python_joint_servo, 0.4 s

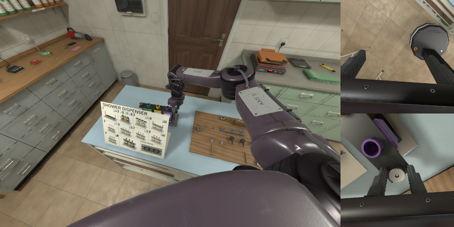R joints 86 23 -110 54 -70 9 96, 606 -214 140, 0 0 -100, 46 -89 0, 35. L joints 17 137 -17 111 -76 43 103, 326 484 457, 0 0 -100, 0 -100 0, 110. Torso joints 905. Base. Head -17 52. Camera 128 -21 749, 59 -19 -79, -30 -95 0
right.servo_j([1.498, 0.397, -1.924, 0.948, -1.216, 0.157, 1.682])
right.gripper.move(0.035)
left.servo_j([0.295, 2.394, -0.296, 1.945, -1.326, 0.755, 1.790])
left.gripper.move(0.110)
torso.move(0.905)
base.move(0.000, 0.000, 0.000)
head.move(-0.304, 0.906)

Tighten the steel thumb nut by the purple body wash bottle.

right.servo_j([1.583, 0.367, -2.123, 0.996, -1.102, 0.292, 0.929])
left.servo_j([0.295, 2.392, -0.297, 1.946, -1.325, 0.753, 1.791])
torso.move(0.906)
head.move(-0.301, 0.906)
